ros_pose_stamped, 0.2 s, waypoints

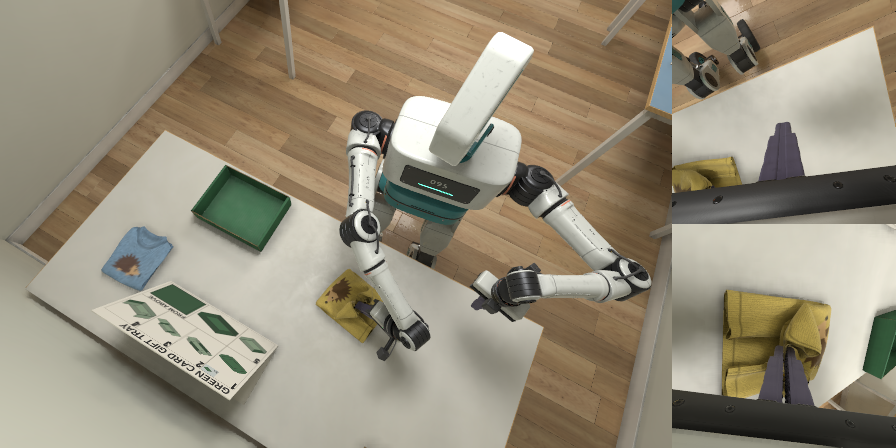R 484 -76 45, -20 -55 -81, -26 -77 59, 4. L 381 222 182, 0 0 -100, 37 93 0, 0. Base. Camera 679 -119 1196, -35 -11 -93, -36 93 3
right_pose: {position: {x: 0.4839, y: -0.0763, z: 0.0453}, orientation: {x: 0.938, y: -0.158, z: -0.055, w: 0.303}}
right_gripper: {position: 0.0044}
left_pose: {position: {x: 0.3815, y: 0.2223, z: 0.1819}, orientation: {x: -0.190, y: -0.982, z: -0.002, w: 0.002}}
left_gripper: {position: 0.0000}
base: {forward: 0.0000, left: 0.0000, turn_left: 0.000}

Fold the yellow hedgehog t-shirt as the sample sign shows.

right_pose: {position: {x: 0.4854, y: -0.0722, z: 0.0397}, orientation: {x: 0.938, y: -0.157, z: -0.052, w: 0.306}}
right_gripper: {position: 0.0142}
left_pose: {position: {x: 0.3812, y: 0.2223, z: 0.1818}, orientation: {x: -0.190, y: -0.982, z: -0.002, w: 0.002}}
left_gripper: {position: 0.0004}
base: {forward: -0.0002, left: -0.0001, turn_left: 0.000}
